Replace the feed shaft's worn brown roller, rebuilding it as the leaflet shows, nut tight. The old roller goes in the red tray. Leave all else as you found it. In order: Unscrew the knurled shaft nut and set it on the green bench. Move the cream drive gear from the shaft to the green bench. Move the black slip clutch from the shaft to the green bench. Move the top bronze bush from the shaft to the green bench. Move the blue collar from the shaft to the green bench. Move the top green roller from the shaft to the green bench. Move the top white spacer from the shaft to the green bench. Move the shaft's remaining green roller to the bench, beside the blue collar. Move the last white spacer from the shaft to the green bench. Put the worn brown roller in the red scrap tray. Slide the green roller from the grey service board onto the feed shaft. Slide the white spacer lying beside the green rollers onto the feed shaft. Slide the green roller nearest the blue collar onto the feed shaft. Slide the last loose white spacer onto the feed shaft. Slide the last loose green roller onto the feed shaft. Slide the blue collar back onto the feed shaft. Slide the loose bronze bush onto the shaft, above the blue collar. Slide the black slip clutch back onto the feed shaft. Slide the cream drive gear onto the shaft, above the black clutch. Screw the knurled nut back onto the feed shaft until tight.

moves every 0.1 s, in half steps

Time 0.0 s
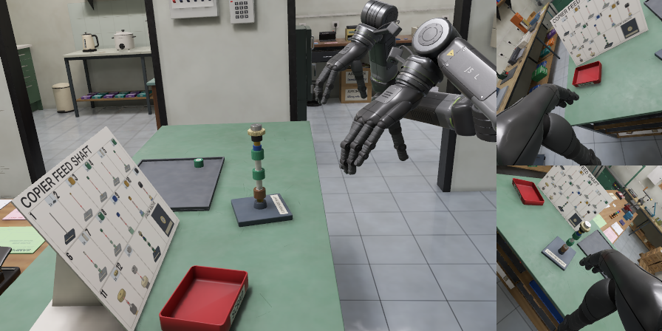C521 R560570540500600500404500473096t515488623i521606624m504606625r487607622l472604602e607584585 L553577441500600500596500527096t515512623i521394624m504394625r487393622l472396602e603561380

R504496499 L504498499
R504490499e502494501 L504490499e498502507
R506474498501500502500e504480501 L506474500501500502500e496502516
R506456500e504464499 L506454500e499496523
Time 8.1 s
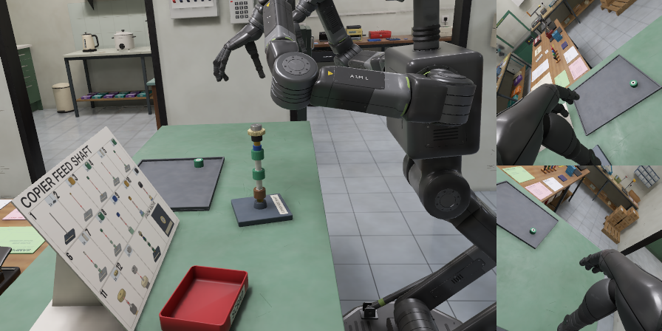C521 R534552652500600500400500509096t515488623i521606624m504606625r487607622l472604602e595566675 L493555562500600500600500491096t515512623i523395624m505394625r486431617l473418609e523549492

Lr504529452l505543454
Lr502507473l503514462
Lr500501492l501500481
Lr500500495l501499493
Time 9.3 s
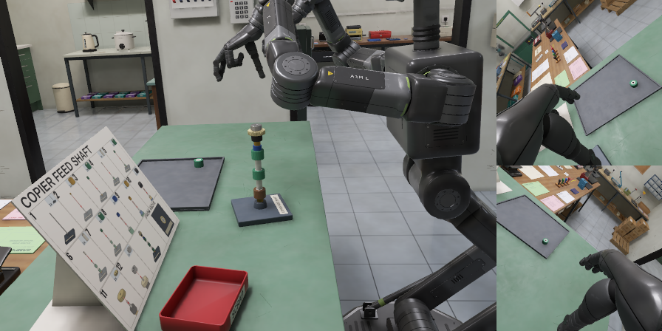C521 R529552640498600495400498497096t515488623i521606624m504606625r487607622l472604602e593563675 L493555562500600500600500491096t515512623i524395624m506394625r490460567l479461560e522549492

R480500411485478503500e498476500
R485504408484476501500e500474500
R492504405480478498500e500474500
R497506408478480496500e500472500
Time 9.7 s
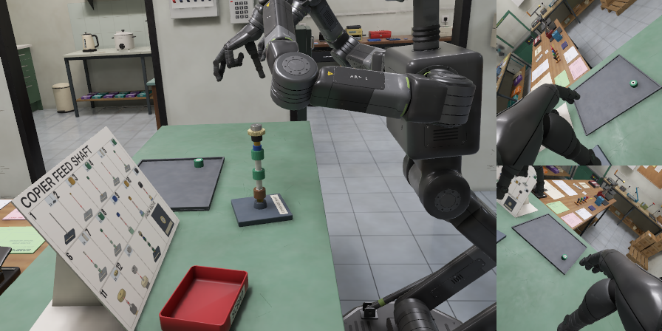C521 R525553625499599487401497483096t515488623i521606624m504606625r487607622l472604602e592558674 L493555562500600500600500491096t515512623i524395624m506394625r490460567l479461560e522549492

R501506411479482494500e502470498 Le500500500
R505508420479486494500e507472497
R508506428477488492500e509474498
R508506436477492492500e508480500
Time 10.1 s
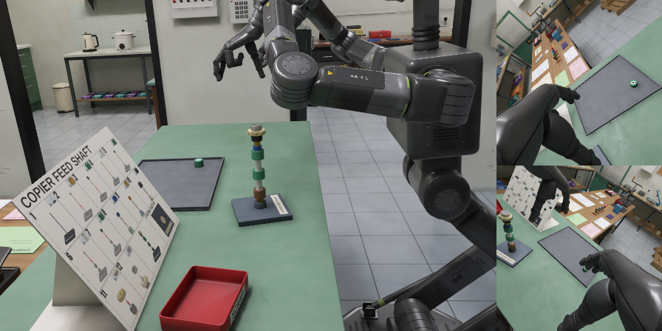C521 R526554607506596472404498472096t515488623i521606624m504606625r487607622l472604602e592552674 L493555561500600500600500491096t515512623i524395624m506394625r490460567l479461560e523549492

R508504447481494492500e506482499
R508502457485496493500e508482500
R508502469487498493500e508486500
R506500479491500496500e506496501
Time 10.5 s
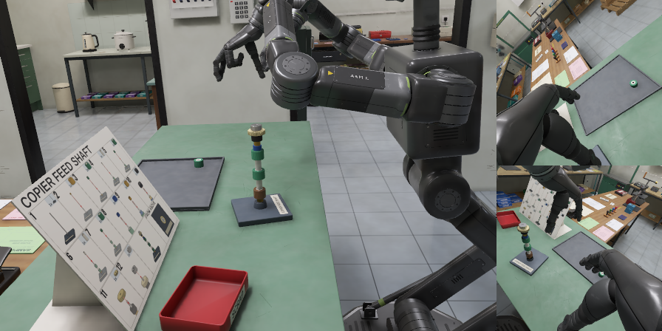C521 R527555598512592462405500469096t515488623i521606624m504606625r487607622l472604602e593548674 L493556562500600500600500491096t515512623i524395624m506394625r490460567l479461560e523549492

R504498489e502500500
Re502500500
hold
hold
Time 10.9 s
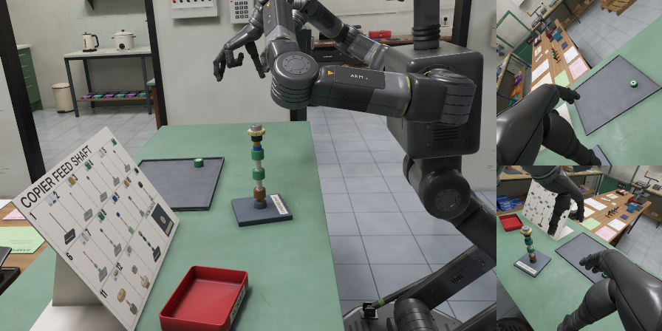C521 R527555597513591460405500469096t515488623i521606624m504606625r487607622l472604602e593548674 L493555562500600500600500491096t515512623i524395624m506394625r490460567l479461560e523549492

hold
hold
hold
R505496495
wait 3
L503494496t500498500i500504501m500502500
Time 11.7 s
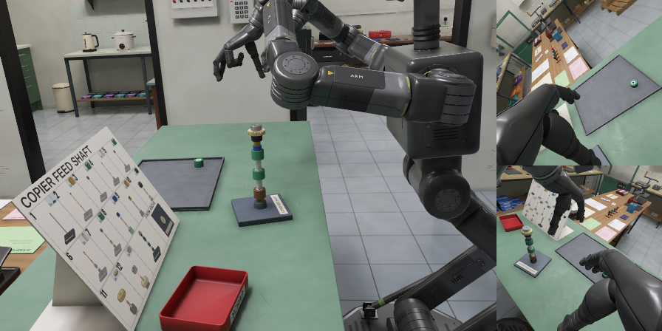C521 R528555596513591460405500469096t515488623i521606624m504606625r487607622l472604602e593548674 L493555562500600500600500491096t515512623i524395624m506394625r490460567l479461560e523549492

L503490496t500493501i500510501m500507500e502486500
L502490498t500488501i500514501m500512500e502486498
Lt500485501i500512500m500512500
L502498498t500488500i500511500m500512500
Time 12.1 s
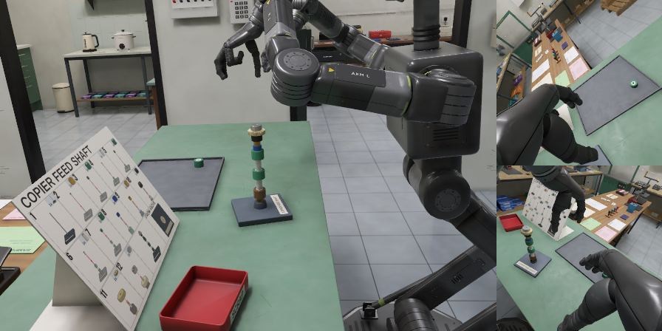C521 R528555596513591460405500469096t515488623i521606624m504606625r487607622l472604602e593548674 L493554562500600500600500491074t515498625i524411626m506407625r490460567l479461560e523547492

Lt500488500i500511500m500512500
Lt500487500i500511500m500512500
Lt500487500i500511500m500512500
Lt500489500i500505500m500512500
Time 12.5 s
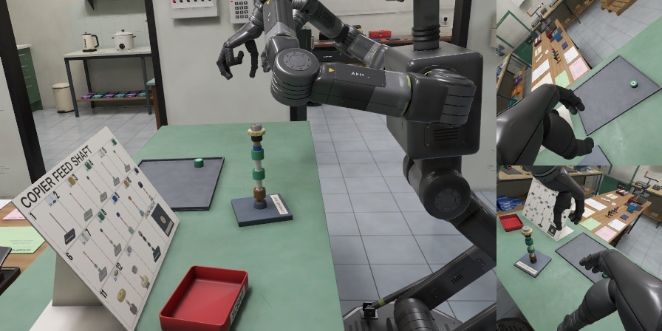C521 R528555596513591460405500469096t515488623i521606624m504606625r487607622l472604602e593548674 L493554562500600500600500491048t515484624i524423626m506420625r490460567l479461560e523547492

Lt500498500i500505500m500505500
Lt500498500m500504500
Lt500497499i500504499m500502499
Lt501483496i499509498m500509497r500500498l500500498
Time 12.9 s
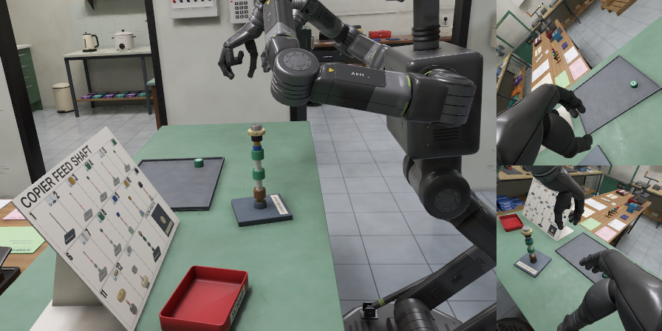C521 R528555596513591460405500469096t515488623i521606624m504606625r487607622l472604602e593548674 L493554562500600500600500491037t515479624i524428625m506428625r490460567l479461560e523547492

Lt500498500i500502500m500501500r500500499l500501500
Lt501490498i499505499m500505499r500499498l500500499
Lt499508502i500495501m501496502r500500501l500500501
L500496490500502502500r500500501
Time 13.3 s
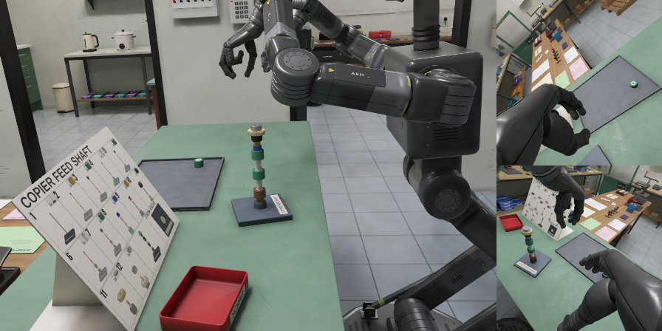C521 R528555596513591460405500469096t515488623i521606624m504606625r487607622l472604602e593548674 L493554562500600500600500491027t515473624i523431625m506431625r490460566l479461559e523547492

L496492477499504506500m500496501e501486474
L495488460499504508500e503474452
L494486444498506510500e507464430
R503496496e502500500 L497490428496508509500e513464413
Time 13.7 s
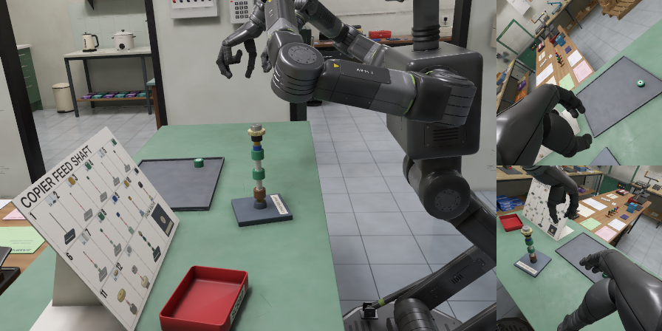C521 R528555596513591460405500469096t515488623i521606624m504606625r487607622l472604602e593548674 L491553554494600499599505487035t515478624i523428625m506428625r490460566l479461559e523543483

L502494417496510509500e522460396
L510502406495510507500e532460388
L517510399495508503500e543460382
L525520399498506498500e551468383
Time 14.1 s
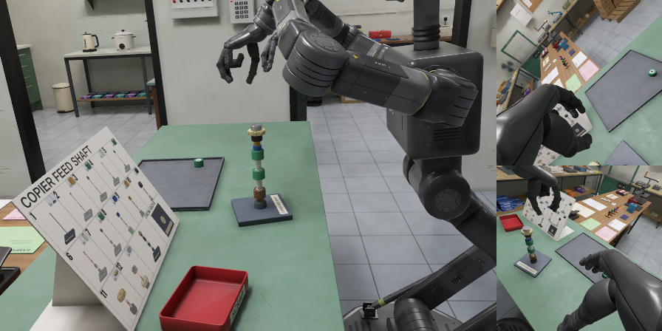C521 R528555596513591460405500469096t515488623i521606624m504606625r487607622l472604602e593548674 L493554536490599496598509481035t515478624i523428625m506428625r490460566l479461559e529536462

L531526402501506494500e559476385
L538530409502506490500e558486399
L539532422504504489500e557492413
L539528436504502489500e550498428
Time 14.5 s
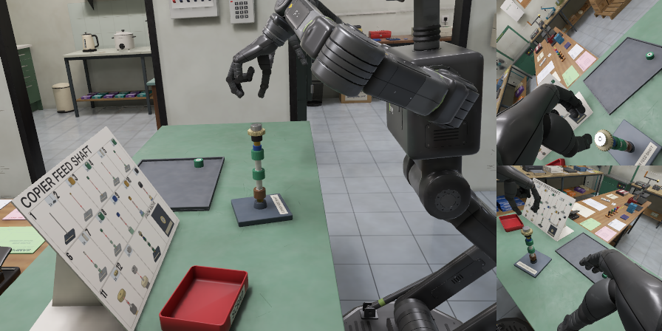C521 R528555596513591460405500469096t515488623i521606624m504606625r487607622l472604602e593548674 L500560520496600498597504478035t515478624i523428625m506428625r490460566l479461559e540532442

L531522453506502491500e540500449
L524514470503500493500e527500466
L513508484e516498483
L505502495500500498500
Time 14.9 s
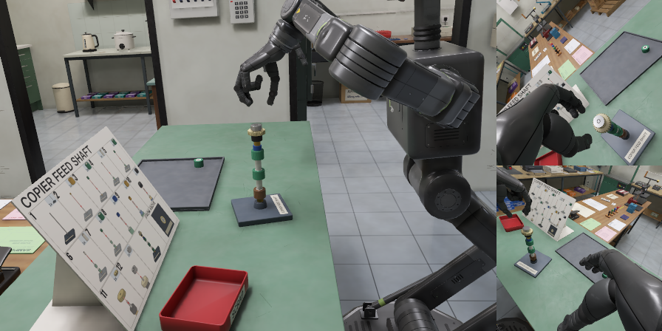C521 R528555596513591460405500469096t515488623i521606624m504606625r487607622l472604602e593548674 L504563515500600500598500478035t515478624i523428625m506428625r490460566l479461559e546532434

hold
hold
hold
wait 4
L498504502500508500500
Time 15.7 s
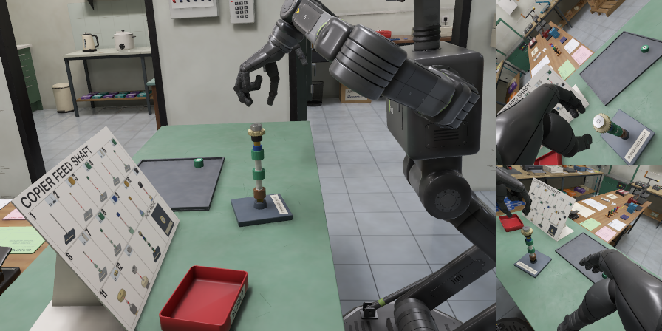C521 R528555596513591460405500469096t515488623i521606624m504606625r487607622l472604602e593548674 L504563515500600500597500477035t515478624i523428625m506428625r490460566l479461559e546532434

L497510504500514500500
L495518505500524500500
L495522507500530500500
L494526509500532500500
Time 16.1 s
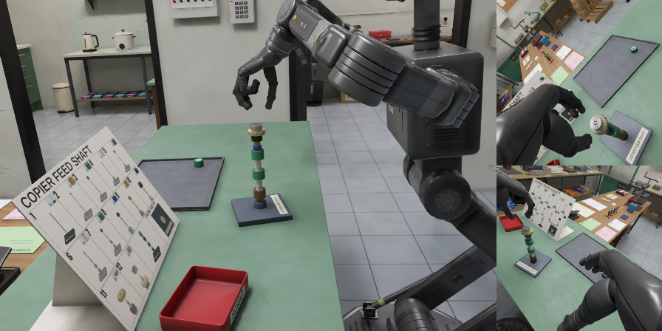C521 R528555596513591460405500469096t515488623i521606624m504606625r487607622l472604602e593548674 L503566516500600500593500464035t515478624i523428625m506428625r490460566l479461559e546536432

L494526509502532500500
L495522507502528500500
L497516506500524500500
L499508504500530500500
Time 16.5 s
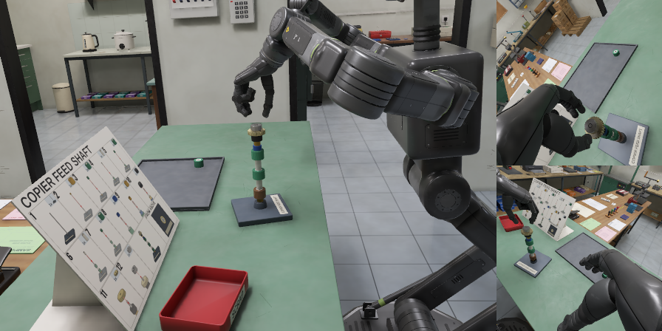C521 R528555596513591460405500469096t515488623i521606624m504606625r487607622l472604602e593548674 L501571518500600500585500447035t515478624i523428625m506428625r490460566l479461559e545540431

L502502502500546500500
L500500498500570500500
L501498496500594500500e492534499
L499500496502608500500
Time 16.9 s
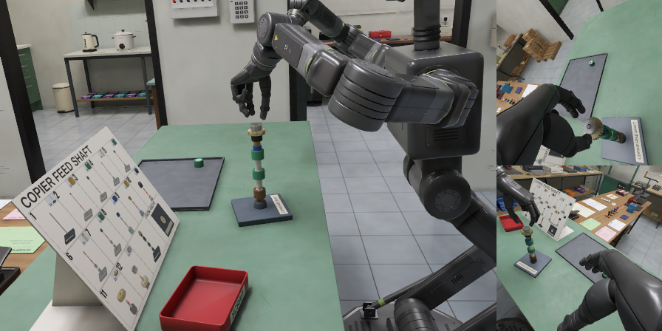C521 R528555596513591460405500469096t515488623i521606624m504606625r487607622l472604602e593548674 L501571518501600499555499417035t515478624i523428625m506428625r490460566l479461559e544546430

L498498498502612500500
L498500500502614500500e457522547
L500498500500612500500
L500498500500614500500
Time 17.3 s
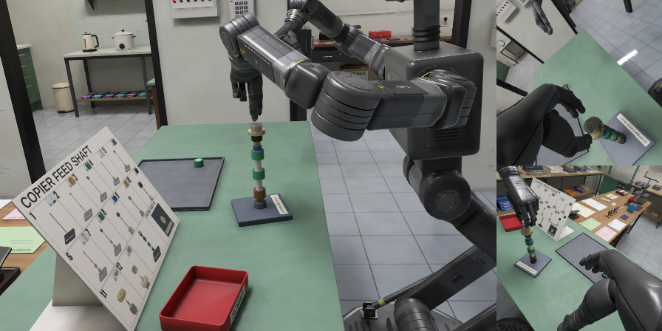C521 R528555596513591460405500469096t515488623i521606624m504606625r487607622l472604602e593548674 L501571518500600500484500401035t515478624i523428625m506428625r490460566l479461559e537550437

L502498500500612500500
L502498500500612500500e451500595
R502498498 L502498500500610502500e460486594
L502498500500590502500e476466575
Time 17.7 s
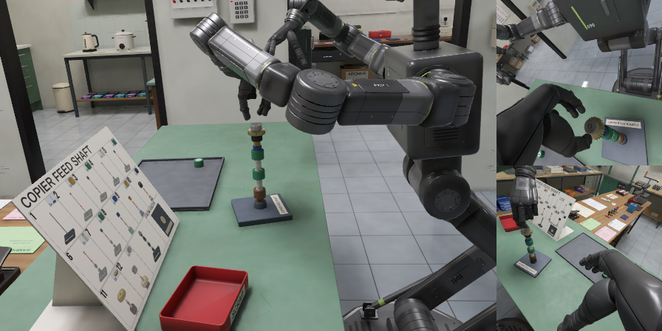C521 R528555596513591460405500469096t515488623i521606624m504606625r487607622l472604602e593548674 L501571518500600501422501438035t515478624i523428625m506428625r490460566l479461559e528551454

L502498500498566502500e493454549
L502498498498536502500
hold
hold
